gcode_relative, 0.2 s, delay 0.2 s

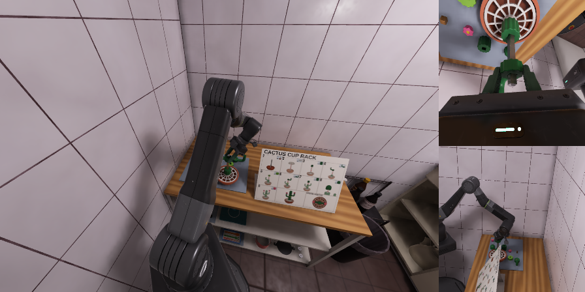R 415 -357 947, 11 55 -83, -99 16 -2, 40. Camera -93 -41 1542, 68 -34 -65, -45 -89 0

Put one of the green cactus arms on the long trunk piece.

G91 G1 X0.1 Y0.0 Z-23.8 A0.0 B0.0 C0.0 S1.4
